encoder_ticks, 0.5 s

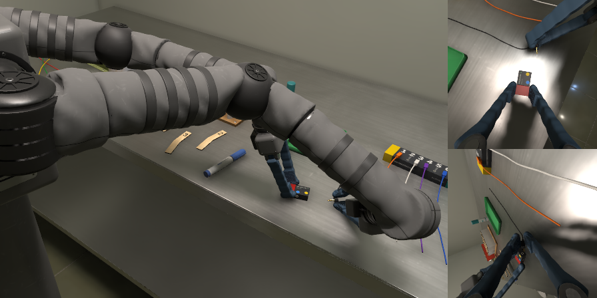R joints 83 3 113 74 75 136 80, 598 -410 23, 42 68 -60, -32 -51 -80, 7. L joints 75 -22 -89 48 -130 76 -10, 546 -303 20, 19 -32 -93, -87 -50 0, 29. Camera -75 -747 656, 55 59 -58, 74 -67 2
2988,2080,3334,2886,2903,3594,2963,7,2905,1803,1040,2595,565,2917,1931,29

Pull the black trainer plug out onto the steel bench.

2988,2081,3334,2885,2903,3594,2963,22,2905,1802,1040,2595,565,2917,1930,46
